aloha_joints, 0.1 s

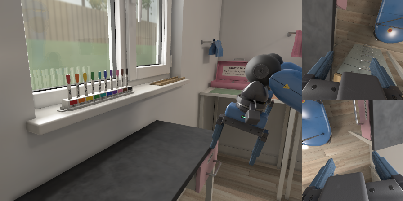R joints -10 -22 141 -2 -105 -81, 321 -182 903, 23 0 -97, 97 0 23, 94. L joints -3 -21 140 -1 -107 -88, 329 205 902, 21 0 -98, -98 1 -21, 92. Torso joints 686. Base. Camera 260 771 1163, 48 -84 -23, -87 -50 0
[-0.054, -0.360, 2.442, -0.014, -1.867, -1.532, 0.98, -0.174, -0.391, 2.464, -0.040, -1.841, -1.415, 1.00, 0.686, 0.000, 0.000, 0.000]

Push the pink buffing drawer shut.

done
